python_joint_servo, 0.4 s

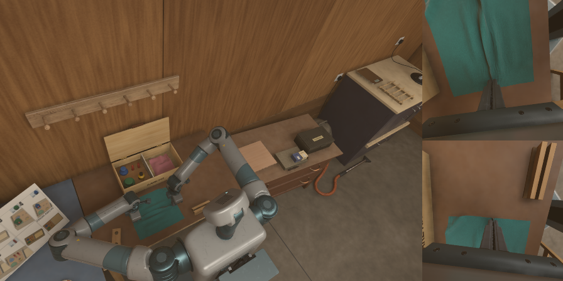R joints 93 9 -126 112 -101 56 17, 462 -10 15, 0 0 -100, -100 4 0, 3. L joints 71 48 -98 121 67 -78 -17, 473 229 15, 0 0 -100, -100 5 0, 2. Torso joints 750. Base. Camera -151 355 1537, 47 -42 -77, -51 -85 14
right.servo_j([1.626, 0.164, -2.204, 1.948, -1.771, 0.978, 0.302])
right.gripper.move(0.003)
left.servo_j([1.238, 0.842, -1.718, 2.110, 1.161, -1.354, -0.290])
left.gripper.move(0.002)
torso.move(0.750)
base.move(0.000, 0.000, 0.000)

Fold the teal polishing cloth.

right.servo_j([1.741, 0.207, -2.115, 2.041, -1.577, 1.027, 0.247])
left.servo_j([1.351, 0.873, -1.653, 2.199, 1.378, -1.472, -0.279])
left.gripper.move(0.001)
torso.move(0.752)
